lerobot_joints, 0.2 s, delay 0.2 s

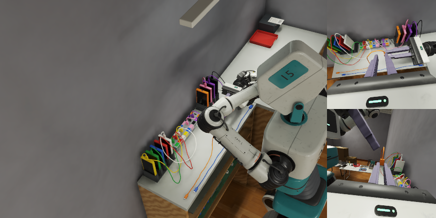R joints 58 64 -75 102 -9 53 -103, 428 -88 186, 0 100 -1, 100 0 0, 15. L joints 120 0 -87 112 -98 97 110, 396 -63 254, 64 0 -77, 0 -100 0, 25. Torso joints 354. Base. Camera -141 1035 1544, 44 -53 -72, -83 -55 -11
{"right_j1.pos": 58.2, "right_j2.pos": 63.7, "right_j3.pos": -75.3, "right_j4.pos": 101.6, "right_j5.pos": -8.7, "right_j6.pos": 52.9, "right_j7.pos": -103.5, "right_grip.pos": 12, "left_j1.pos": 119.8, "left_j2.pos": 0.3, "left_j3.pos": -86.6, "left_j4.pos": 111.6, "left_j5.pos": -97.9, "left_j6.pos": 96.7, "left_j7.pos": 110.2, "left_grip.pos": 19, "t1.pos": 354.3, "forward.pos": 0.0, "left.pos": 0.0, "turn_left.pos": 0.0}

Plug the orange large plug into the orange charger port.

{"right_j1.pos": 58.1, "right_j2.pos": 63.6, "right_j3.pos": -75.1, "right_j4.pos": 101.5, "right_j5.pos": -8.4, "right_j6.pos": 53.0, "right_j7.pos": -103.7, "right_grip.pos": 0, "left_j1.pos": 116.1, "left_j2.pos": -1.5, "left_j3.pos": -91.6, "left_j4.pos": 108.3, "left_j5.pos": -103.4, "left_j6.pos": 92.8, "left_j7.pos": 109.3, "left_grip.pos": 19, "t1.pos": 354.3, "forward.pos": 0.0, "left.pos": 0.0, "turn_left.pos": 0.0}
